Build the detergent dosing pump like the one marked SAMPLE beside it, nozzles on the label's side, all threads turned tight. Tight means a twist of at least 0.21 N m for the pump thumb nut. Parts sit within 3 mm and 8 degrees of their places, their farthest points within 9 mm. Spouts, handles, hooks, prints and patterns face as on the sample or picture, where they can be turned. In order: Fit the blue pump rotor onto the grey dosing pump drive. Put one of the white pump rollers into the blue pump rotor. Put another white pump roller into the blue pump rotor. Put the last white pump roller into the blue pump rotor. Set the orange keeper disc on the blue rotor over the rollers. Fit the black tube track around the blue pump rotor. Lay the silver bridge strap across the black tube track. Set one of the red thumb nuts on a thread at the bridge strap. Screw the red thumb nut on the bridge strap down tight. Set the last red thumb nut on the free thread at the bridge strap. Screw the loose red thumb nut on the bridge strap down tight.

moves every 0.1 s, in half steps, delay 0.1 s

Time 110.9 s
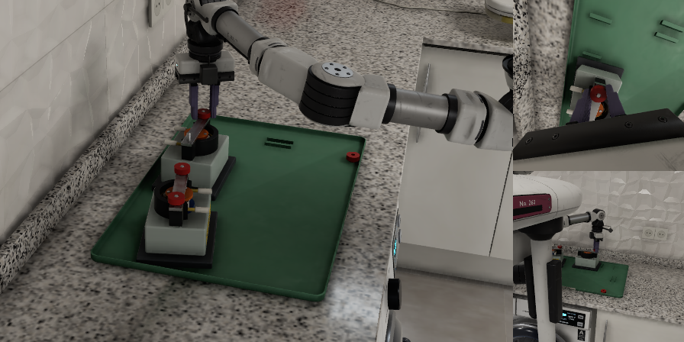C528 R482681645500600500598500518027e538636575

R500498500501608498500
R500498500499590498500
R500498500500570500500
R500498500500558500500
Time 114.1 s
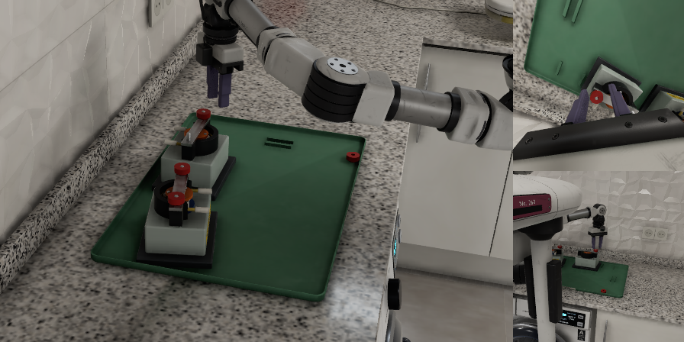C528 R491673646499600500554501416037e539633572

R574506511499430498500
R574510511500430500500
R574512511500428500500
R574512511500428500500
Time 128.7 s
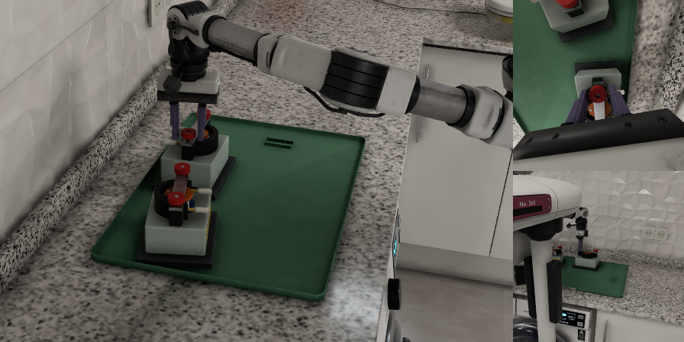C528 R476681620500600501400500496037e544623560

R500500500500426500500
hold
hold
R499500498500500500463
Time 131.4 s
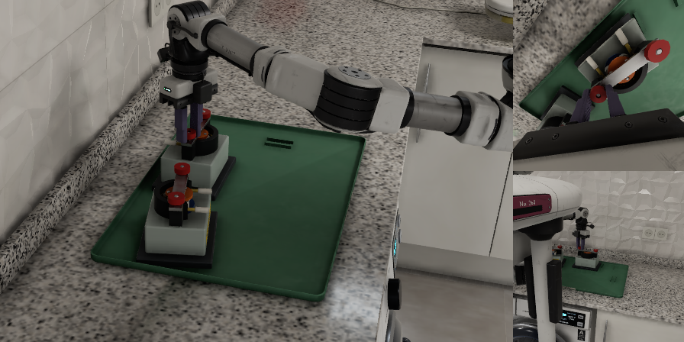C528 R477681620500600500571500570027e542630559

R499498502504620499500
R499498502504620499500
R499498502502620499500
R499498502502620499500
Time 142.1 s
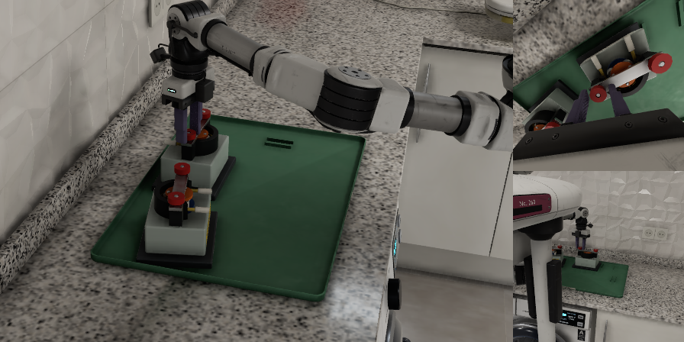C528 R477681620500600500540499592037e542630558

R499500498500382500500
R500498500500382500500
R500500500500382500500
R500500500499382498500
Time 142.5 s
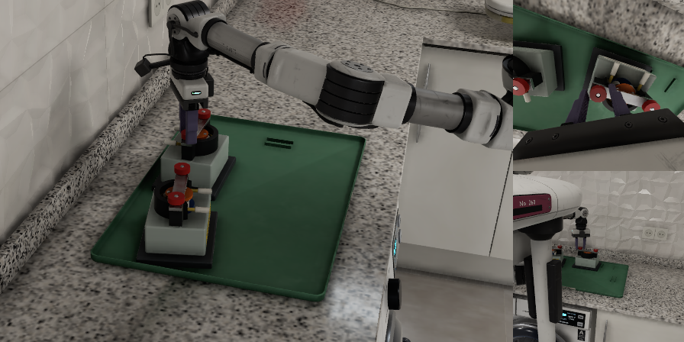C528 R476681620500600501460499592037e543628559

R500500500499382498500
R500500500498380501500
R500500500498380501500
R499500498500382500500
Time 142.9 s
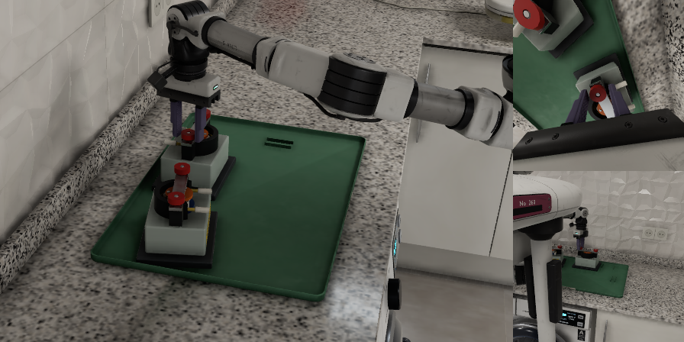C528 R477681620500600501406500533037e543625559

R500500500500382500500
R499500498499390498500
R500500500499428498500
R500500500500470500500
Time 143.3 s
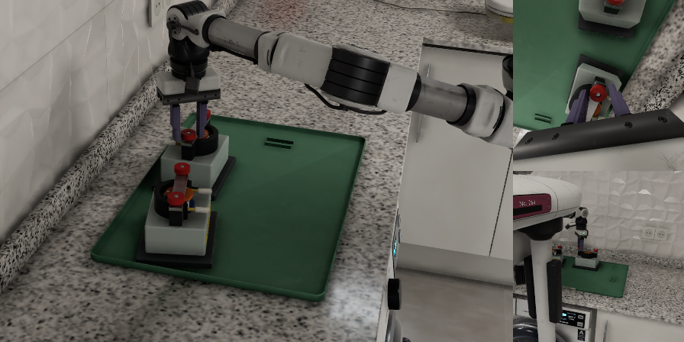C528 R476681620501600501410501457037e544621560

Re498506499
R500500500500500500463
hold
hold
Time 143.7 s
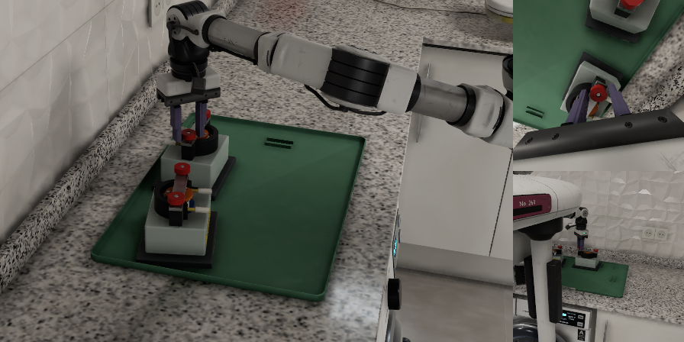C528 R477681620501600501412501452037e544622560

hold
hold
hold
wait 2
R500500500500546500500
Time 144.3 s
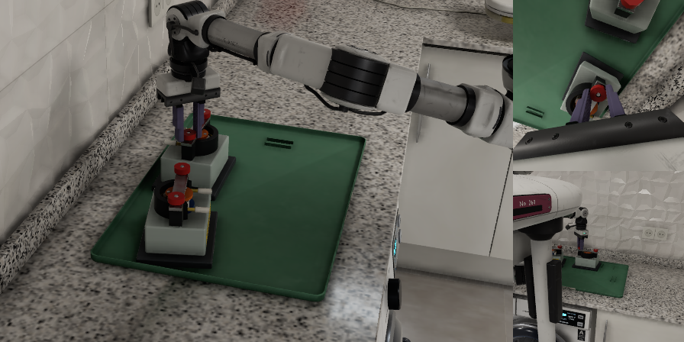C528 R477681620501600501412501452027e544622560

R500500500501592502500
R500500500501616502500
R500500500500616500500
R498498501502618501500
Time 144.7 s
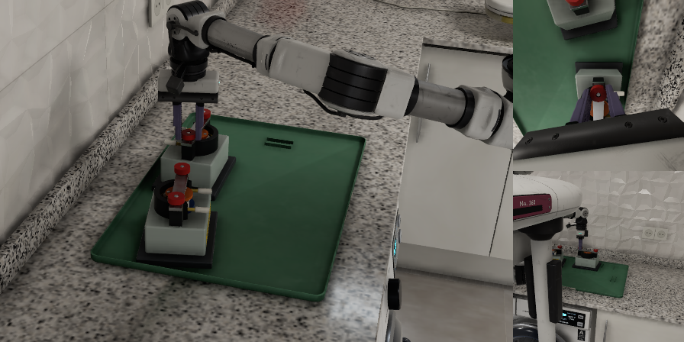C528 R477681620501600500400501510027e544624560

R498498501502618501500
R498498501502618501500
R498498501502618501500
R498498501502620501500
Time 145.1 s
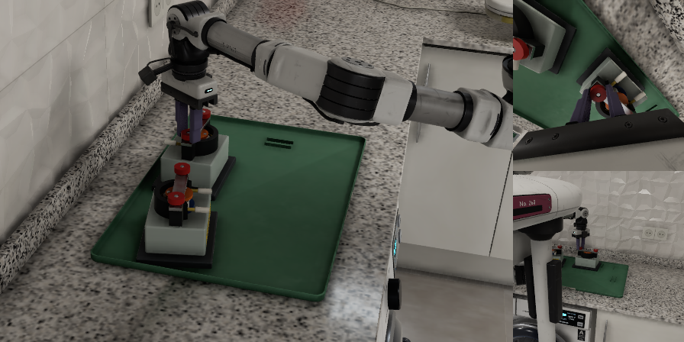C528 R477681620501600500439500579027e543627559

R498498501502620499500
R498498501502618499500
R498498501504618499500
R498498501504618499500
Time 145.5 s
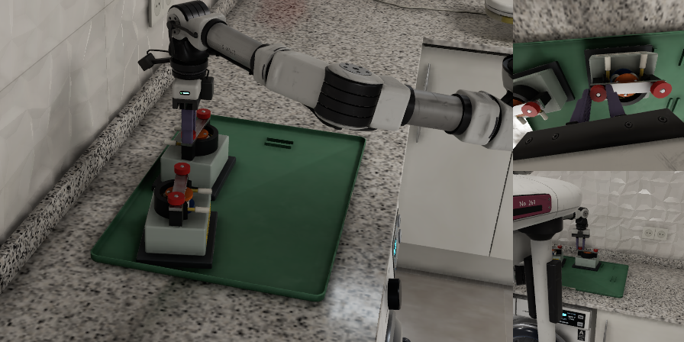C528 R477681620501600500517500599027e542629559

R499498502504618499500
R499498502504618501500
R499498502504620499500
R499498502502620499500
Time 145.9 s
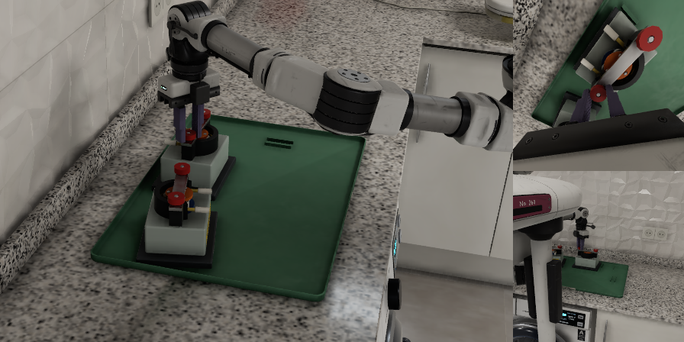C528 R477681620500600500584500555027e542631558

R499498502502618499500
R499498502502618499500
R499498502502618499500
R499498502502620499500
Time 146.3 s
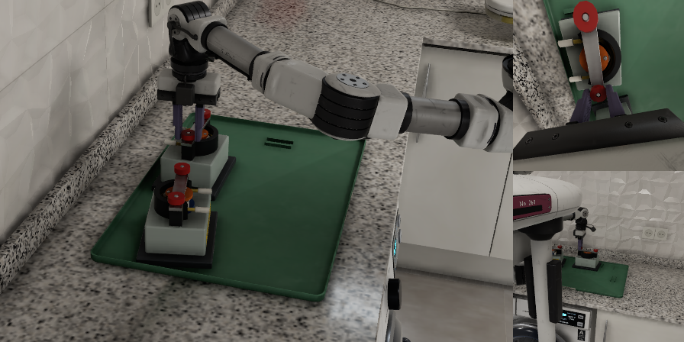C528 R477681620500600500597500476027e542633558

R499498502502620499500
R499498502502618499500
R499498502502618499500
R501498502502618499500
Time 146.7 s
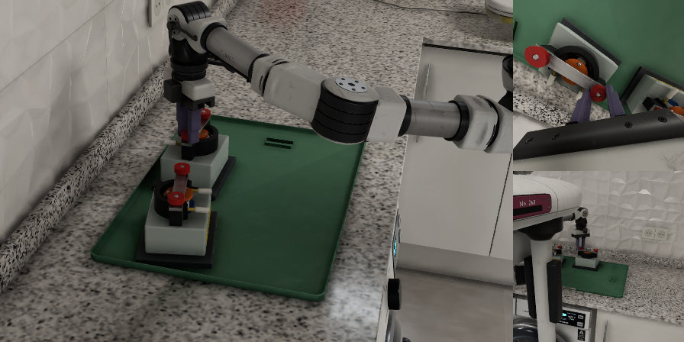C528 R477681620500600501548500412027e541635558

R501496502502620499500
R501496502502620499500
R501496502502612499510
R501496502502572499500
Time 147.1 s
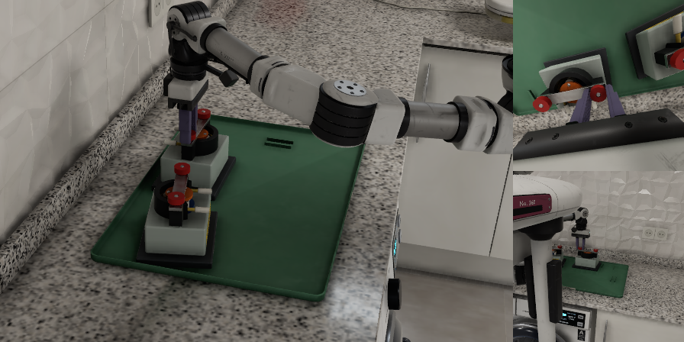C528 R477681620500600500468500405027e541636558

R501496502502530499500
hold
R500502500500492500500
R500502500499454498500
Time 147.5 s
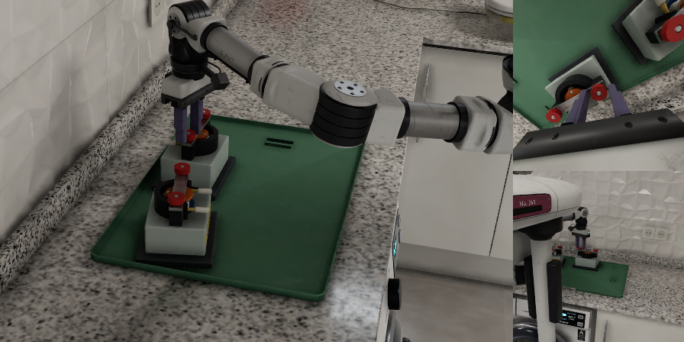C528 R477681620500600501448501414037e541637558

R500500500499412498500
R500500500500388500500
R499500498500382500500
R499500498500382500500
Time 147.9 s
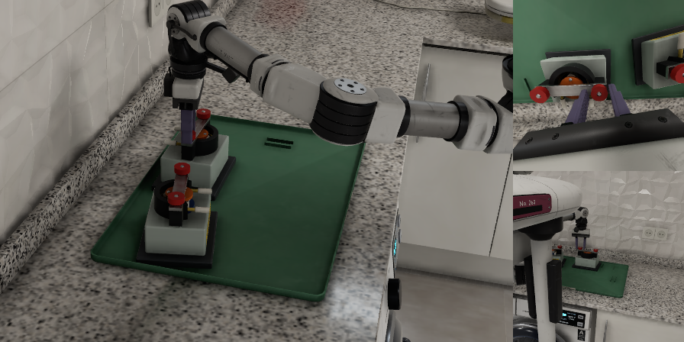C528 R477681620500600501505501400037e541636558

R500500500500380500500e500498500
R500500500498382499500
R500500500499382498500
R500500500500382500500
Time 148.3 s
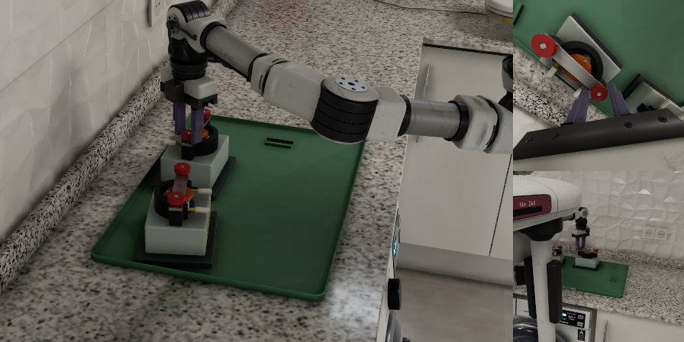C528 R476681620501600500577500436037e541635558

R500500500500382500500
R500500500498382501500
R500500500498382501500
R500500500500382500500
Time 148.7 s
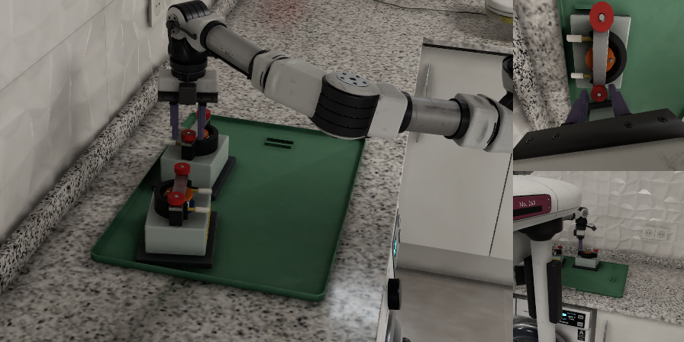C528 R476681620500600500599500513037e542633558

R500500500500380500500
R500500500500380500500
R500500500500382500500
R500500500500382500500
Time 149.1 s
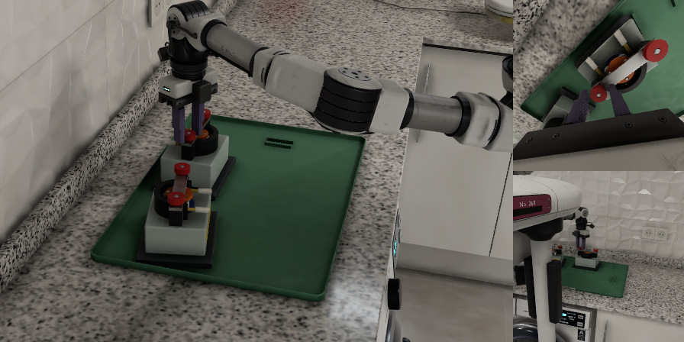C528 R476681620500600501558499582037e542631559

R500500500500382500500
R500500500500382500500
R500500500499382498500e501494502
R500500500498382499500
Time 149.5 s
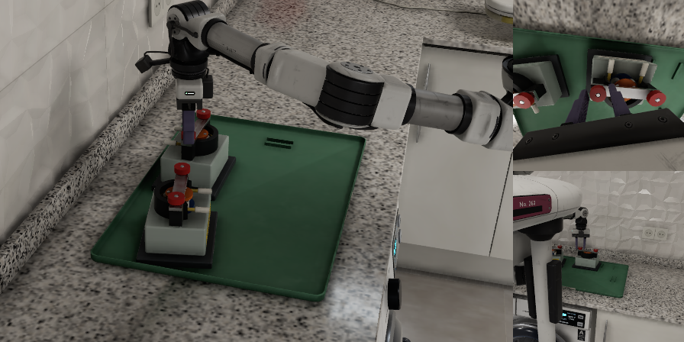C528 R476681620500600501480499598037e543628558

R500500500498382499500
R500500500498382501500
R499500498500382500500
R500500500500382500500
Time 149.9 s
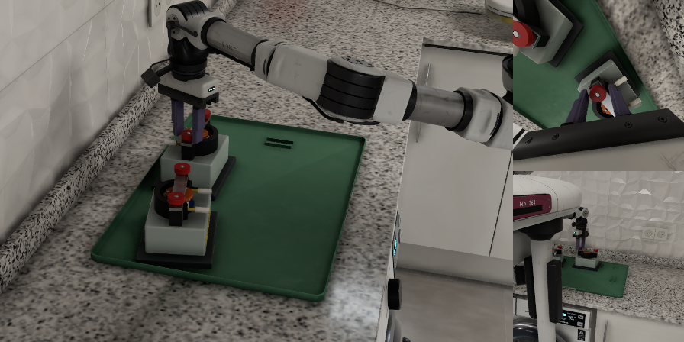C528 R476681620500600500414500552037e543626559

R500500500500380500500
R500500500498382501500
R500500500498390501500
R500500500500428500500
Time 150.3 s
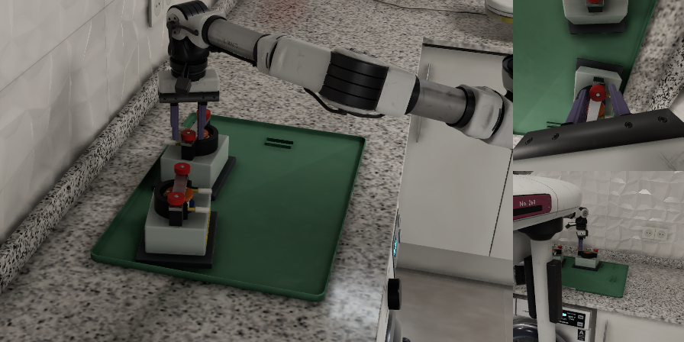C528 R476681620500600501404500473037e544623560

R500500500500468500500
hold
R500500500500500500463
hold
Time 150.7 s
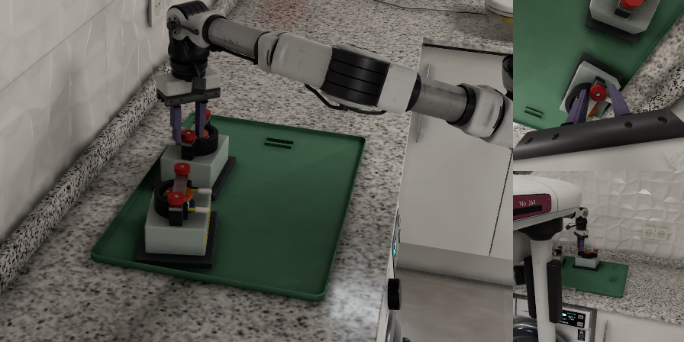C528 R476681620500600501413500451037e544621560

hold
hold
hold
hold
hold
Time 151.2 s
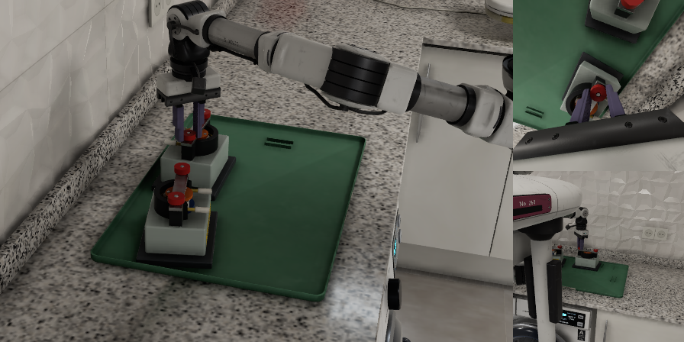C528 R477681620500600501412501452027e544622560

hold
R500500500500542500500
R500500500500586500500
R500500500502610499500
R500500500502610499500
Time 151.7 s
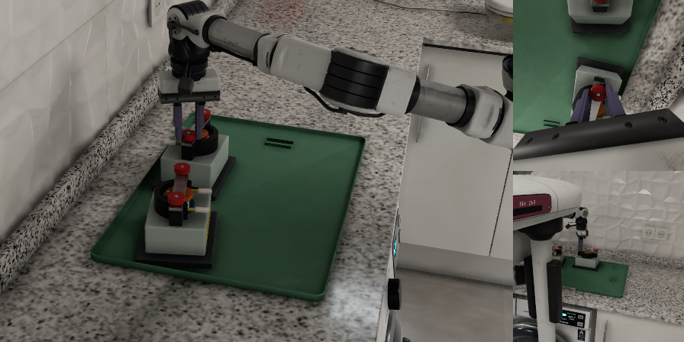C528 R477681620500600500401500487027e544623560

R500500500502610499500
R498500501500612500500
R498500501500612500500
R498500501502610499500
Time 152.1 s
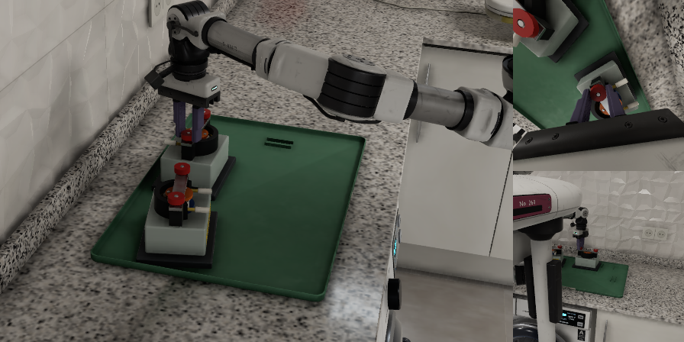C528 R477681620500600500420500560027e543626559

R498500501502610499500
R498498501502612499500
R498498501502612501500
R498498501502610501500
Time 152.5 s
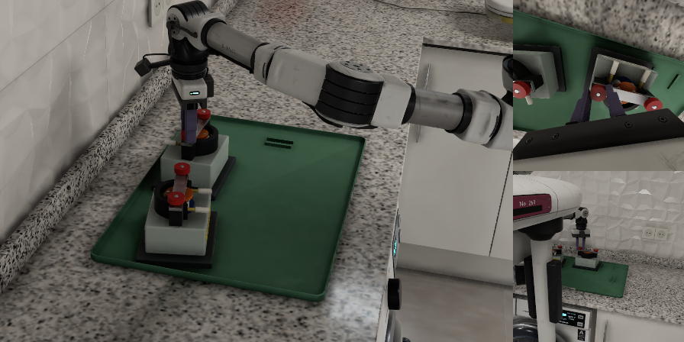C528 R477681620501600500484500599027e543628559

R498498501502610501500
R498498501502610501500
R499498502502612499500
R499498502502612499500
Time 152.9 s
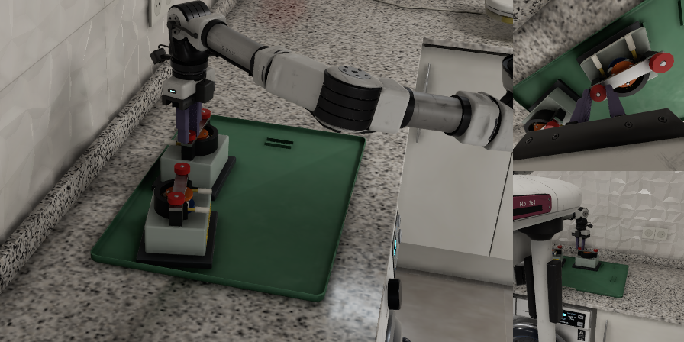C528 R477681620500600500557500582027e542630558

R499498502504612499500
R499498502504610499500
R499498502502610499500
R499498502502608499500
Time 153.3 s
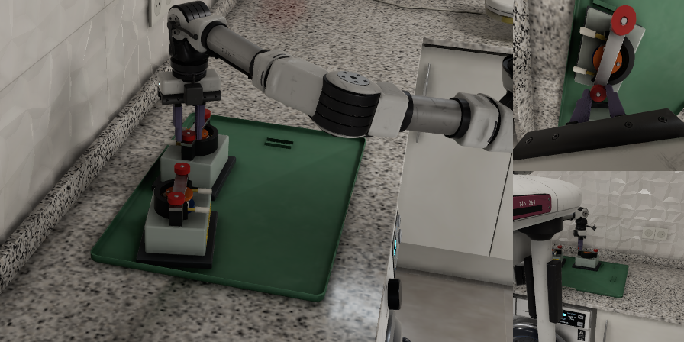C528 R477681620500600500598500519027e542632558

R499498502502590499500
R499498502502572499500
R499498502500560500500
R499498502500556500500
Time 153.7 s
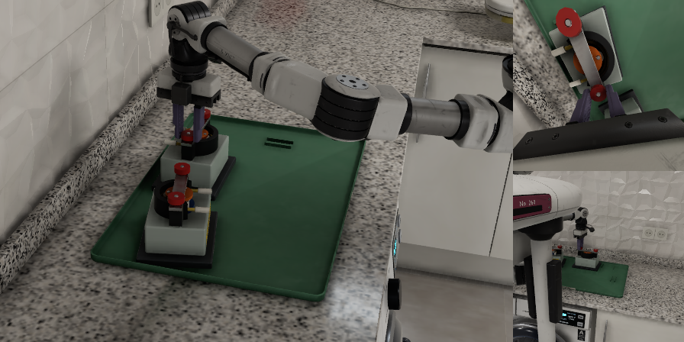C528 R477681620500600501592500461027e542634558

R499498502500556500500
R499498502500556500500
R499498502500556500500
R499498502500556500500
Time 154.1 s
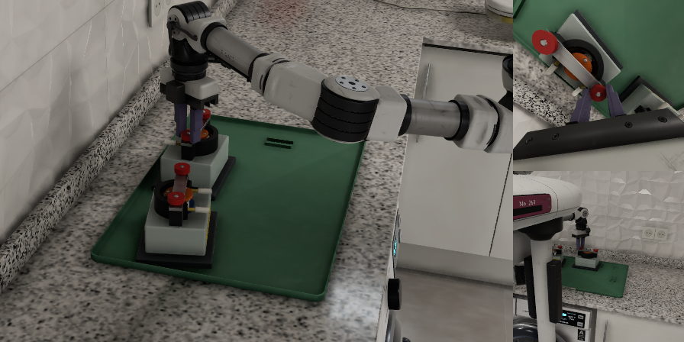C528 R477681620500600501571500429027e541635558

R501498502502558499500
R501498502502556499500
R501498502500544500500
R500500500500490500500
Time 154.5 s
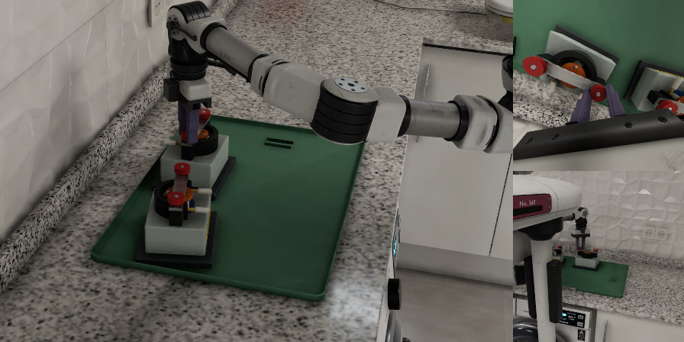C528 R477681620500600501540500408027e541635558

hold
hold
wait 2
R500500500500498500510
hold
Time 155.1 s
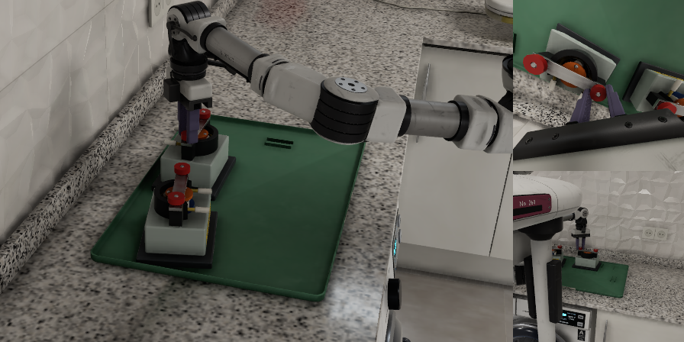C528 R477681620500600501547500411027e541635558

hold
R500500500500498500500
R500498500
R500488500
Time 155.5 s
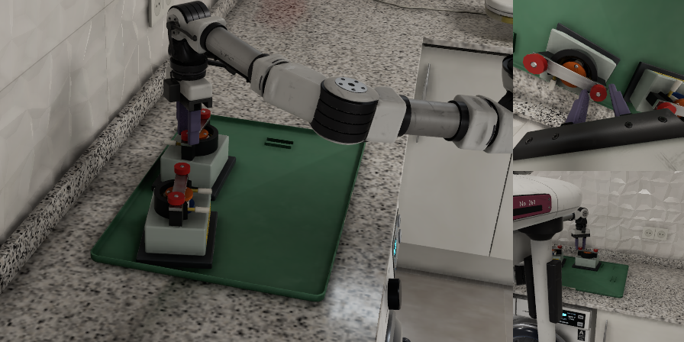C528 R476681620500600501547500412037e541635558

R500474500
R502450499
R508432498500500500540
R529422492500500500540
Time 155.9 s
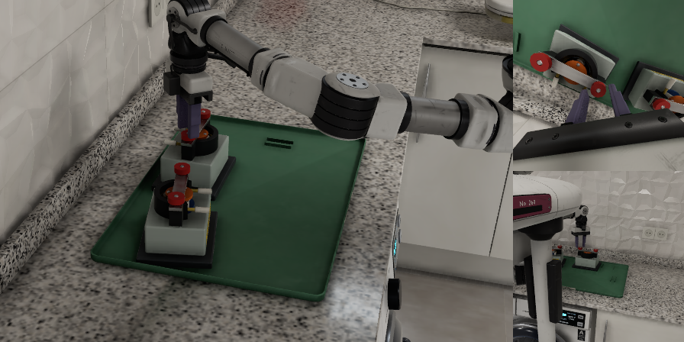C528 R477676620500600501547500412037e542633559

R555424487500500500540
R578440481500500500540
R587456478500500500540
R587472476499500498530
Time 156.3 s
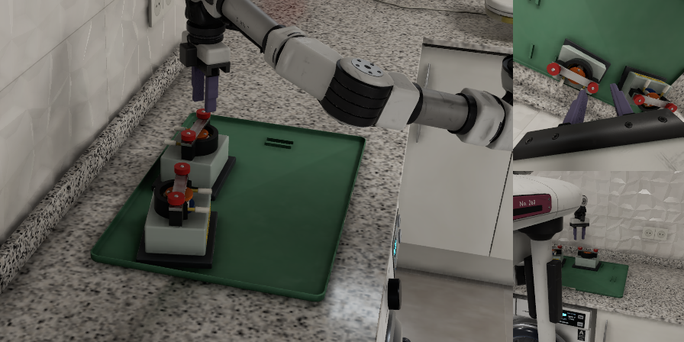C528 R486661617500600501547501412050e546625553

R575478479
R555486487
R533492493
R515498496
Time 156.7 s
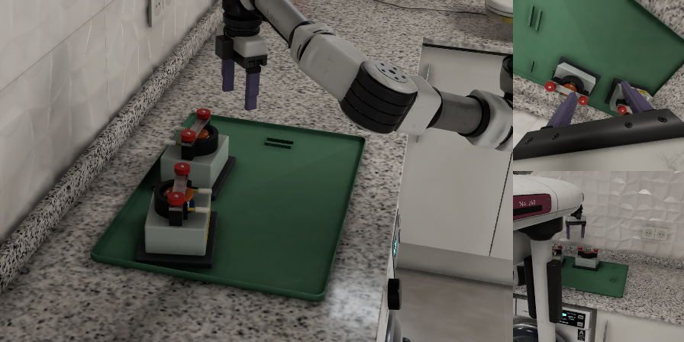C528 R501656613500600500547500412080e552622542

R506500498
hold
hold
hold
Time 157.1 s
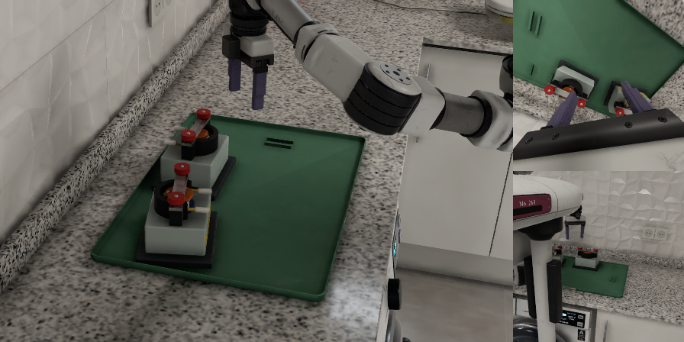C528 R503656613500600500547500412080e552622541

hold
hold
hold
hold
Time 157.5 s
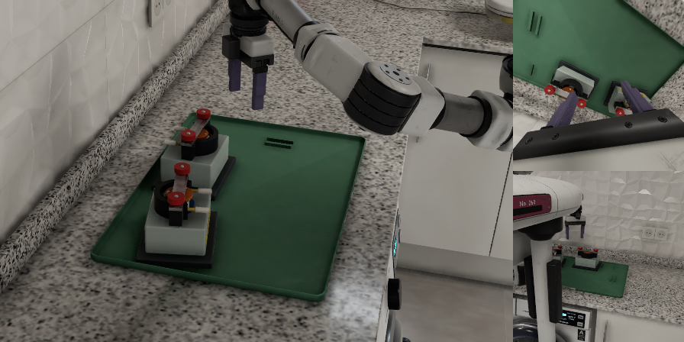C528 R503656613501600500547500412080e552622541

hold
hold
hold
hold
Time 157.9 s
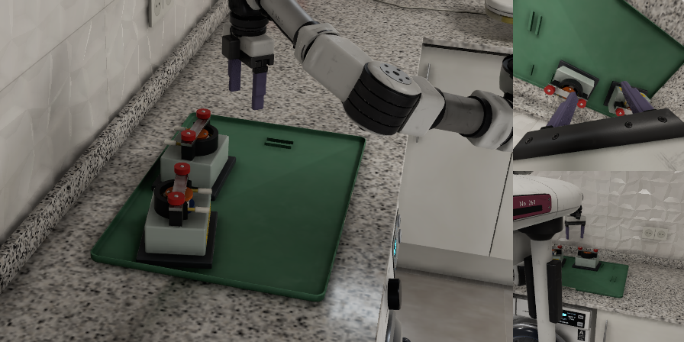C528 R503656613501600500547500412080e552622541

done
